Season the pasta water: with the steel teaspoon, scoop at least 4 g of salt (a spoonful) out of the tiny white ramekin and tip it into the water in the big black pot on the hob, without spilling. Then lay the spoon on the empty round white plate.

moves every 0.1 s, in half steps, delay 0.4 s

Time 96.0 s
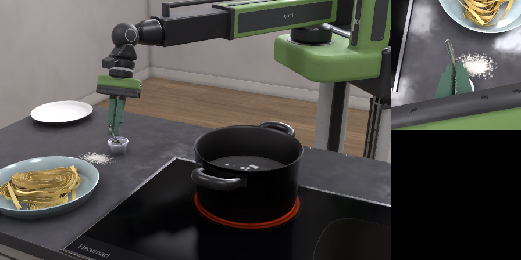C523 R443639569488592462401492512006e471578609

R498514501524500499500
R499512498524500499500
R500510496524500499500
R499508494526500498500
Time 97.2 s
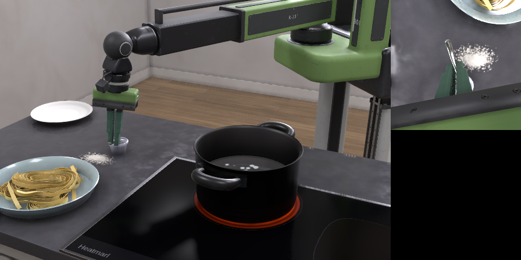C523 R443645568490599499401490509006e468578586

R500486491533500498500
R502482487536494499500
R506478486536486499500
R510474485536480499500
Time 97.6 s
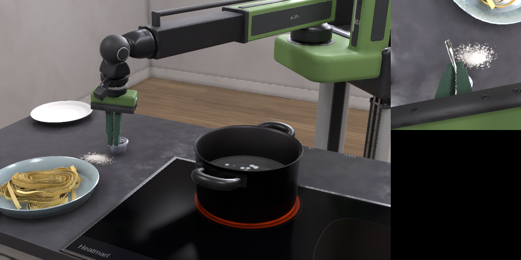C523 R443644567491599511401490508006e467578577

R514470488537474501500
R516466492537472501500
R519462492536470504500
R518458495537470505500
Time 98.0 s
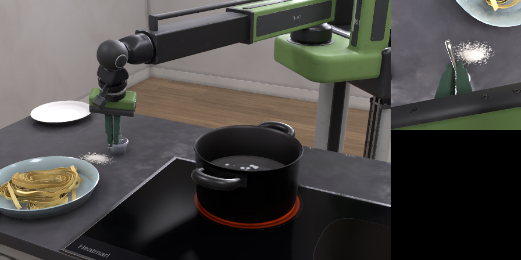C523 R443642565490595530401489502006e467578565

R518456495535470506500
R515458499531474506500
R513462500526478507500
R509474500518486504500
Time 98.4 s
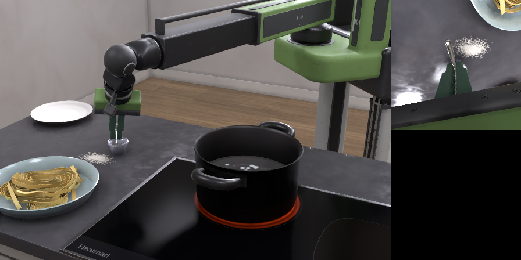C523 R445637564484588546402490485006e472578553

R504484500
hold
hold
hold
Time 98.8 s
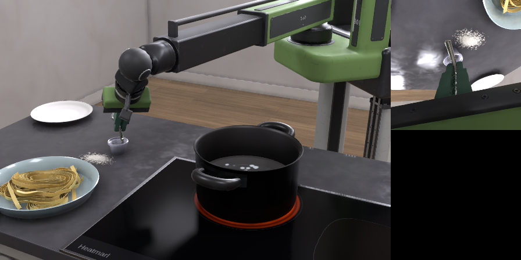C523 R448631564475579555405490472006e480578546

hold
hold
hold
R500498500
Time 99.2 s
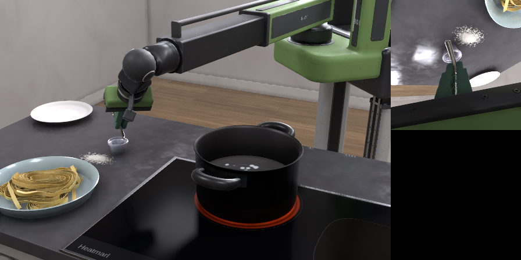C523 R448629564473577558406491468005e482578545

R500492500e503492501
R500478500e503478501
R500458500e502460499
R500440500e503446496
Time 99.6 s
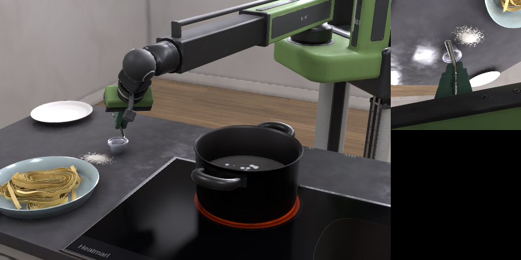C523 R448629564473577558406491468005e482578545

R500426500e505440493
R500424500e505436493
R500424500e504436495
R500428500497500499500e504436498
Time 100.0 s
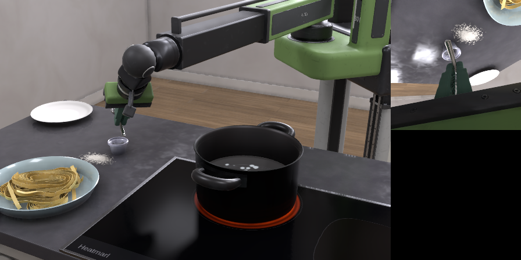C523 R448627564473577558406490468005e482576545

R500428500e502436499
R500428500e502436499
R500430500e502436499
R500440500e498436505
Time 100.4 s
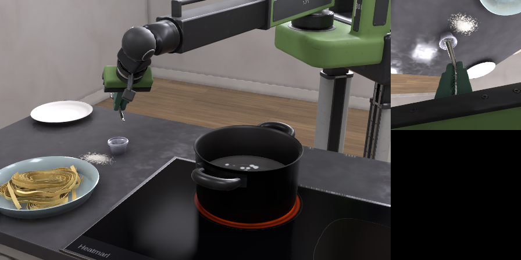C523 R448615564472575559406490468005e482566544

R500454500e497448506
hold
hold
hold
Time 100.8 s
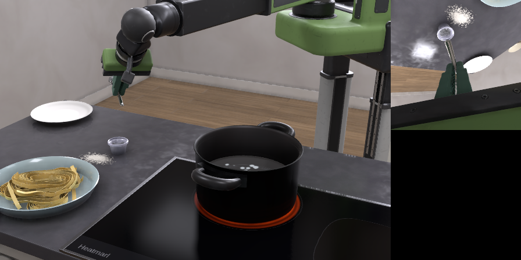C523 R448606564472575559406490468005e482556544

hold
R519500488500492500500
R540500472500482500500
R570500452500468500500
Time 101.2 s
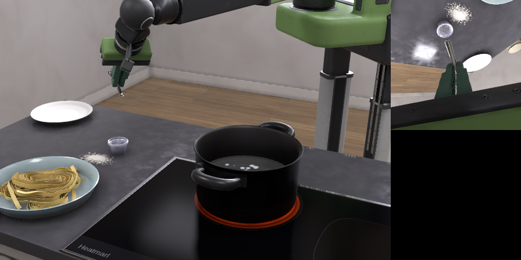C523 R448601564472577558406490468005e482549545

R591500441500460500500
R606500435500454500500
R612502434499450498500
R615502435499450498500
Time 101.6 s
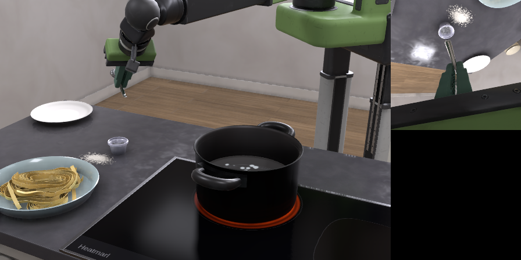C523 R450601562471577557407490465005e485549544

R617504438499448498500
R619504442497448499500
R619506446496448497500
R618506449496448497500
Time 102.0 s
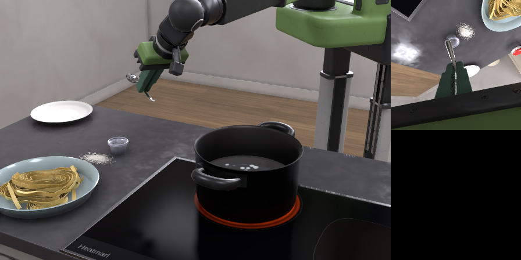C523 R465601553459577549417490445005e505549542

R617508452498450496500
R618508453497450495500
R620508457497450495500
R620510461496448493500
